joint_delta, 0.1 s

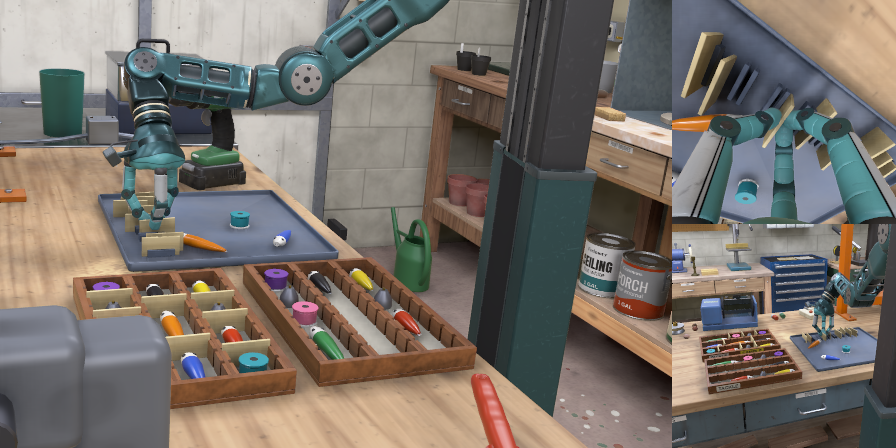R joints -1 42 53 40 -104 82, 579 80 36, 0 0 -100, 29 -96 0, 0, tips 0 -11 152, 6 3 151, -5 3 151. Torso joints 770. Base. Camera 538 1486 490, -18 -94 -30, -98 16 8

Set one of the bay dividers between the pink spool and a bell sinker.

R500500503500498501522t500524484i474485479m524485479 B500500500
